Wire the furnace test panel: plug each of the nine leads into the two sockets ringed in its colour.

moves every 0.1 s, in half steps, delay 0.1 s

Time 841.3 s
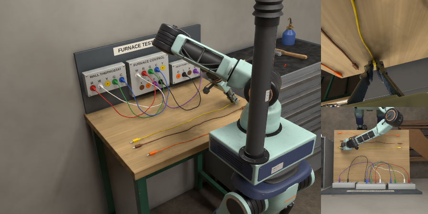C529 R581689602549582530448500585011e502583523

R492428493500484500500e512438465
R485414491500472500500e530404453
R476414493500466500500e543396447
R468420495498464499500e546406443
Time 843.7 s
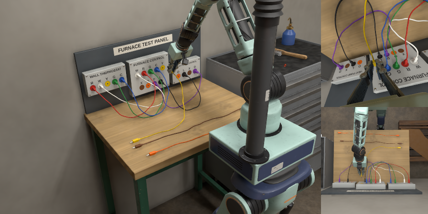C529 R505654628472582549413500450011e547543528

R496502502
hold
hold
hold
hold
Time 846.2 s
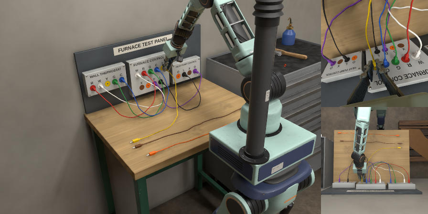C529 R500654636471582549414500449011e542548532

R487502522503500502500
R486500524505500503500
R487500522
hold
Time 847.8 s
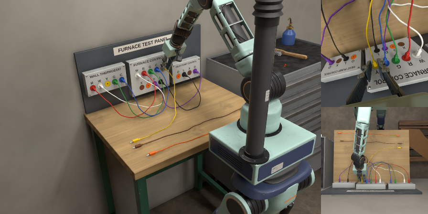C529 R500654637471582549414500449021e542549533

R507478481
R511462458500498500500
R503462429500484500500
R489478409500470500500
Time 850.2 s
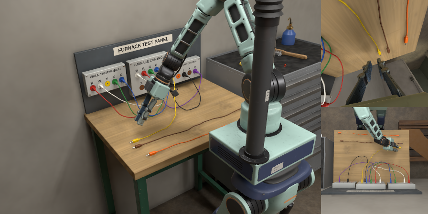C529 R467676538448582477542501409021e555549539

R489522468
R496506491500498500500
hold
hold
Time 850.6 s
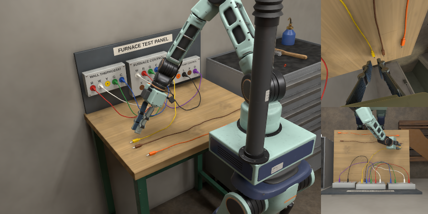C529 R466679533449582474546500411021e552551540

hold
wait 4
R502518501
R502536501500498500500
R500544500
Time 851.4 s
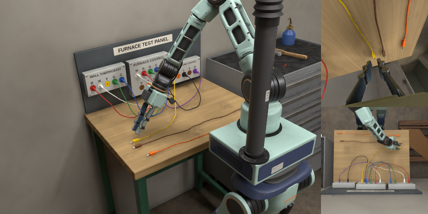C529 R466683534450582473546500411021e552554543

R500542500
R500534500
R499522502
R500512500
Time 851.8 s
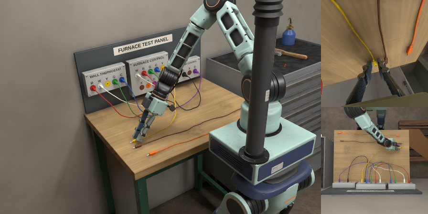C529 R466690534449582473547500411021e551560549

hold
R500506500500500500500
hold
R500506500500500500490
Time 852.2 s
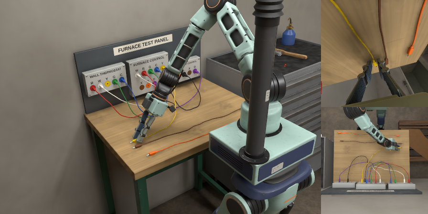C529 R466690534449582473547500411021e551561549

R500506500500500500490
R500506500501500498490
R500506500501500498483
hold
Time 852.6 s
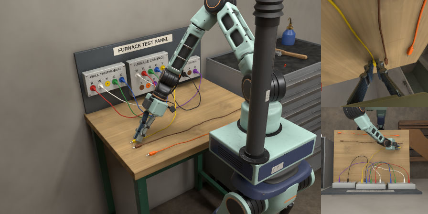C529 R466690533449582473547500412012e551561549

hold
R499500502500502500500
R500478500500504500500
R501448498500510500500e509450458
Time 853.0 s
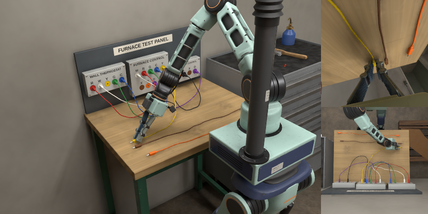C529 R466689534449582474545500411011e552559549

R501426498501522498500e516432442
R500422500500530500500e527432439
R500426504500534500500e527438435
R497428510500536500500e523444430
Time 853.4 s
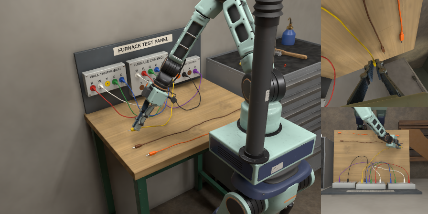C529 R466672534445582486525501403011e557544535

R489438519498536499500e507452430
R483448532498536499500e493460430
R475456541500538500500e481470438
R472466546500536500500e473480444
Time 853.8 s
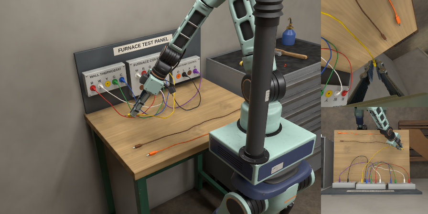C529 R463660540443582501497500400011e556536520

R472472551500536500500e465488449
R471476553502536501500e460492450
R470480554502538501500
R471484553500538500500
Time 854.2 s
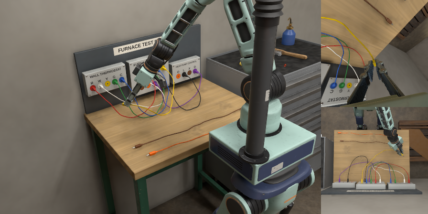C529 R456654552445582517470500405011e547534509

R470488554500538500500
R470490554501536498500
R470490559503538499500
R470492559502538501500
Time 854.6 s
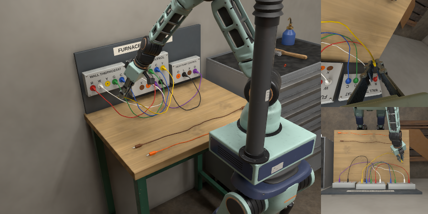C529 R450652564453582531445499417011e533537498

R469494560502538501500
R466498564502538501500
R465502566503538499500
R465508566503536499500
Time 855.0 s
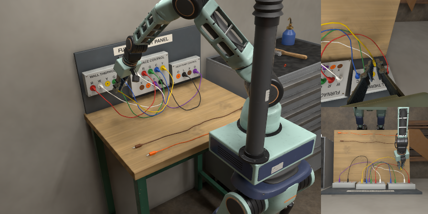C529 R442651578463582543424500435011e515548488

R467514559502530501500
R475518550502522501500
R488512528499512502500
hold
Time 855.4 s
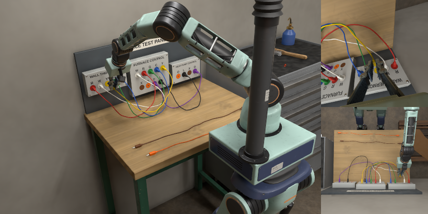C529 R437654588471582549414500449011e504561488

R502498501502500501500
R500500500
hold
hold
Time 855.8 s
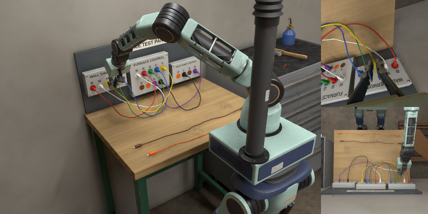C529 R437654588471582550414500449011e504561488

R496500511
R488500521e489518514
R486502524e488520516
R487500522e490516517
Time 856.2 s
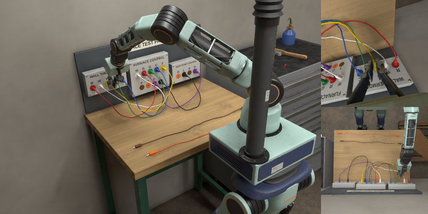C529 R435654592471582549414500449011e502564490

R490498520
R492500514
R492500509
R494500510
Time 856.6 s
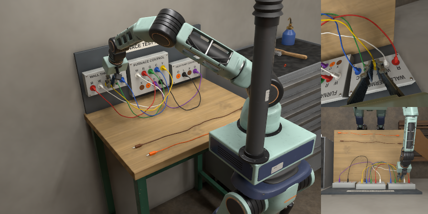C529 R433654595471582550414500449011e501566493

hold
hold
hold
R495500509
R491500515
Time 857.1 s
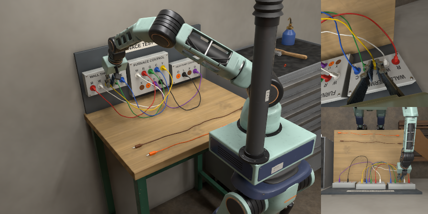C529 R432654596471582549414500449011e500567494

R488500521503500502500
R487500525
R488500521
hold
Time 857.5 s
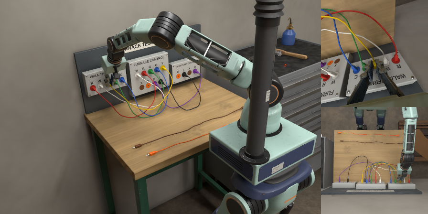C529 R431654598471582549414500449011e500569496

hold
R495500509503500502500
R501500498502500501500
R504500498
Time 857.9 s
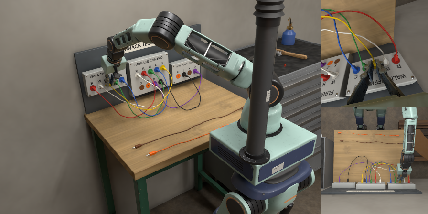C529 R431654598471582549414500449011e500568495

hold
hold
R503498499498500499510
hold
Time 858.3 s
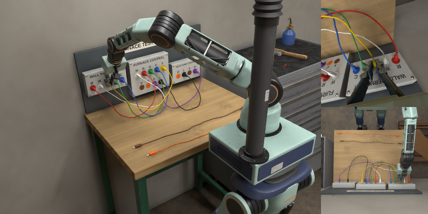C529 R431654597471582550414500449011e500567495

hold
hold
R500498496
R510480483
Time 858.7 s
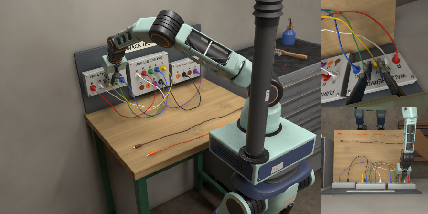C529 R432654597471582549414500449021e501567495

R522460464500496500500
R531460444500484500500
R536474435500470500500
R536498433500464500500
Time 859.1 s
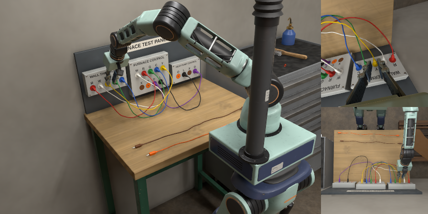C529 R437647588467582547419500442021e511553490

R535514434500462500500
R531522437498462499500
R529522440498462499500e565460543
R528522442498462499500
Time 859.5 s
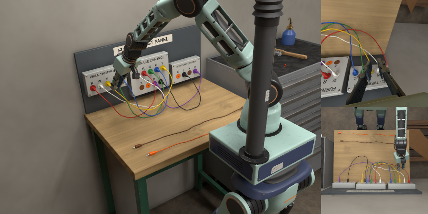C529 R444650574455582536439500421021e527541497

R527524444498462499500
R527524446498462499500
R527524446500460500500
R525524447500462500500
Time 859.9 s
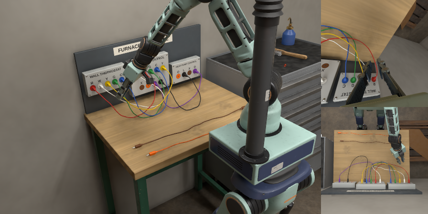C529 R450655561447582522463501407021e540537509

R526526445498460499500
R527526444497460501500
R527526446497462501500e530508539
R528528445500462500500e520510533
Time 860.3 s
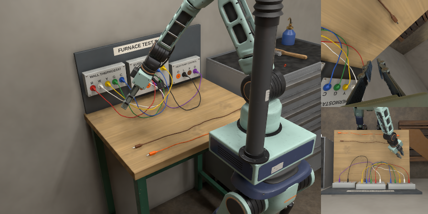C529 R456661549443582505491500400021e549538519

R527532444500462500500e515512533
R528534445498462499500
R530536446498460499500
R530540441500460500500
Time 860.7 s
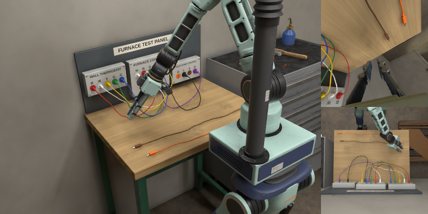C529 R462667537444582489520500402021e551541526

R530544441500464500500
R527544451500470500500
R522540459498478499500
R513524478498488499500
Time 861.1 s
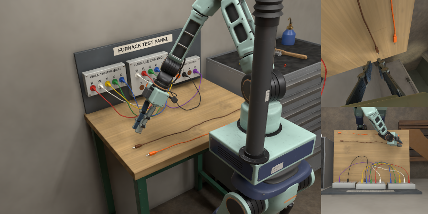C529 R468677525448582475544500410021e551546535

hold
hold
hold
R498518499
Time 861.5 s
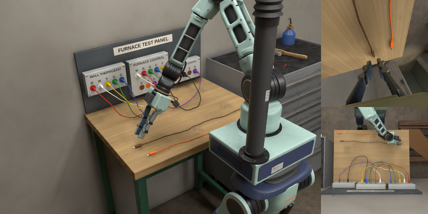C529 R470679524450582473547500412021e551547536

R498538499
R500546500
R502540501
R500532500
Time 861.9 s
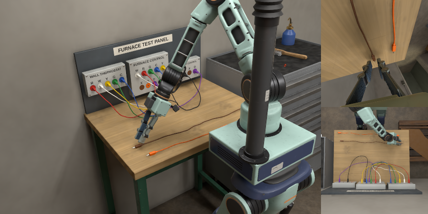C529 R469687523450582473547499412021e551556545

R499524502
R499512502502502501500
R500506500
R500506500
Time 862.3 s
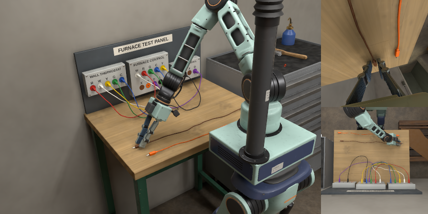C529 R469690523449582474546500411021e553560549

hold
R500506500500500500490
R500506500500500500490
R500506500501500498490
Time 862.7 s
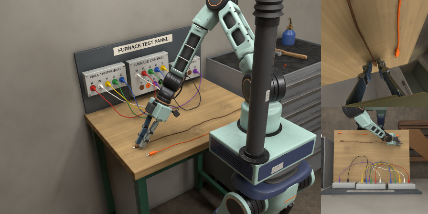C529 R469690523449582473546500411019e553560549

R499506502501500498485
hold
hold
R499500502
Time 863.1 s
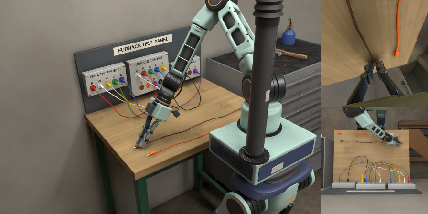C529 R470690523449582473547500412011e552559549

R502476504500504500500
R505446503500510500500e511442451
R512420507500522500500
R514408515500530500500
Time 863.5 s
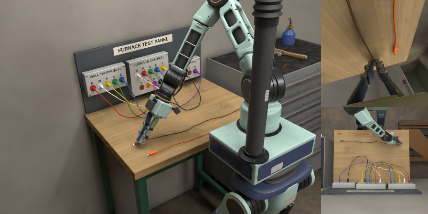C529 R470682524448582476541500409011e556549540

R516412528500534500500
R514424539498536499500
R512440554498536499500
R509450566500536500500
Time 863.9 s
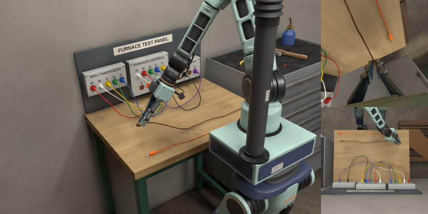C529 R474664531444582491515500401011e562534519

R506462571500536500500
R505470573500536500500
R505474573500536500500
R506476576502536501500
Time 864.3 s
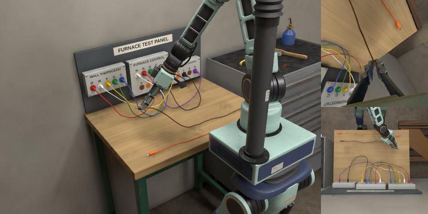C529 R476656547443582506488499401011e563531511

R505478578502538501500
R505480578500538500500
R503484576501536498500
R502484578501538498500
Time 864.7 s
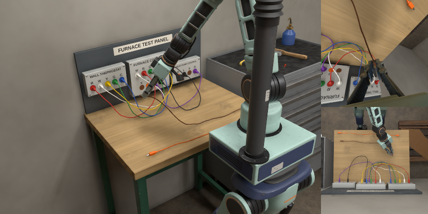C529 R477651564447582522461499408011e559531508

R505486578500538500500
R506488580502538501500
R506490583502538501500
R504490586500538500500
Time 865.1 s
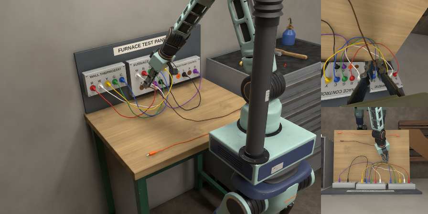C529 R478648582455582536437500422011e550532506

R504494591501536498500
R505502594501536498500
R503528585502532501500
R498556569502524501500
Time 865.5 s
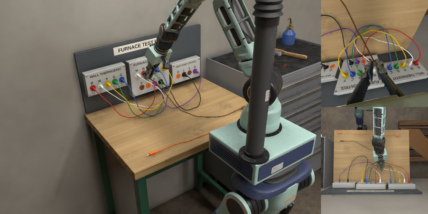C529 R479648601467582546419500442011e535539508

R494580545502514501500
R490594524
R492590516
R496572511
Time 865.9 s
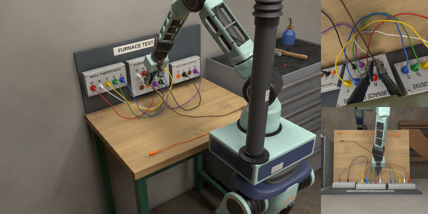C529 R477666610471582550414500449011e528549520

R498540503
R500512500
hold
hold
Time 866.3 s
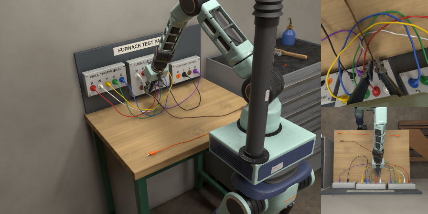C529 R477673611471582550414500449011e528552524

hold
hold
R494502510
R488502521
R484502523
